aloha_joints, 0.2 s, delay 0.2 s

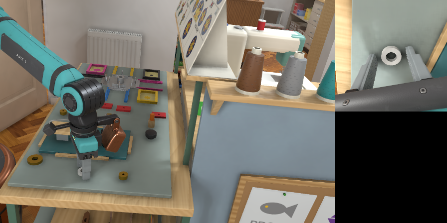R joints 45 20 85 0 74 -60, 623 -559 26, 0 1 -100, -26 97 1, 48. Camera 641 -1324 620, 22 86 -46, 97 -19 11
[0.784, 0.357, 1.492, 0.005, 1.293, -1.049, 0.44]

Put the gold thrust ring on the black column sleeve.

[0.783, 0.355, 1.497, 0.000, 1.284, -1.047, 0.00]
